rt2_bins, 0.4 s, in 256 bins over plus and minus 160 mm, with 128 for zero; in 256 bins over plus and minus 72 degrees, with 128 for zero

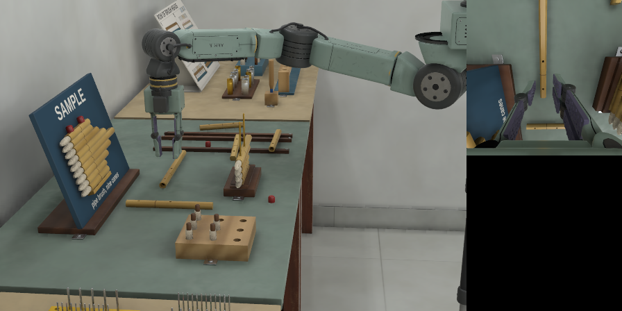R 859 120 897, -1 0 -100, -100 0 1, 32. Base. Camera 453 1819 1460, 14 -94 -32, -99 -14 -2

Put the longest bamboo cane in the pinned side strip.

0 129 128 113 128 128 128 188 128 128 128
